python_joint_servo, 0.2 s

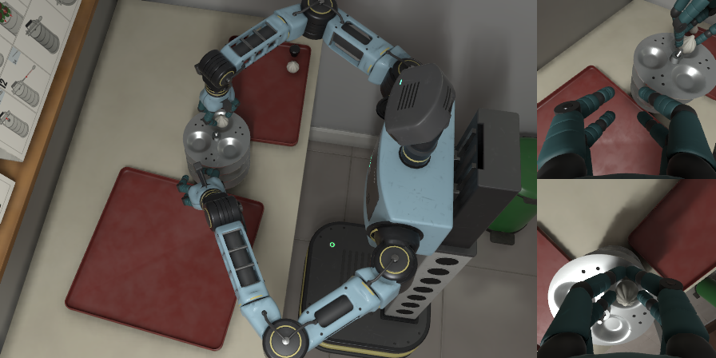R joints 96 38 -89 90 -90 96 7, 527 -179 933, 6 -6 -100, -72 -70 0, 0, tips 19 -7 130, 19 6 130, -19 22 131, -19 -21 131. L joints 83 48 -82 110 -99 47 -82, 539 34 951, 42 -61 -67, -82 -57 0, 28, tips 19 22 131, 19 -22 131, -19 -23 131, -19 23 131. Torso joints 609. Base. Camera 305 699 2390, 4 -44 -90, -99 -14 3
right.servo_j([1.681, 0.672, -1.547, 1.568, -1.574, 1.674, 0.119])
right.gripper.move(0.000)
right.move_thumb(0.019, -0.007, 0.130)
right.move_index(0.019, 0.006, 0.130)
right.move_middle(-0.019, 0.022, 0.131)
right.move_ring(-0.019, -0.021, 0.131)
left.servo_j([1.452, 0.842, -1.425, 1.921, -1.731, 0.818, -1.429])
left.gripper.move(0.028)
left.move_thumb(0.019, 0.022, 0.131)
left.move_index(0.019, -0.022, 0.131)
left.move_middle(-0.019, -0.023, 0.131)
left.move_ring(-0.019, 0.023, 0.131)
torso.move(0.609)
base.move(0.000, 0.000, 0.000)

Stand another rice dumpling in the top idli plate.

right.servo_j([1.677, 0.671, -1.550, 1.568, -1.577, 1.669, 0.120])
right.gripper.move(0.001)
right.move_thumb(0.019, -0.011, 0.130)
right.move_index(0.019, 0.009, 0.129)
right.move_middle(-0.019, 0.020, 0.130)
right.move_ring(-0.019, -0.019, 0.130)
left.servo_j([1.452, 0.841, -1.425, 1.919, -1.730, 0.818, -1.430])
left.move_index(0.019, -0.022, 0.132)
